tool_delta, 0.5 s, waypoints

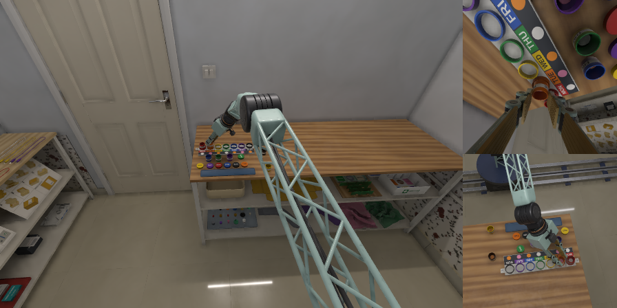R -139 800 1143, -46 82 34, -59 0 -81, 37. Camera 870, 0 62 78, 100 0 0

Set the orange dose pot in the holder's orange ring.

R505500508500500500515
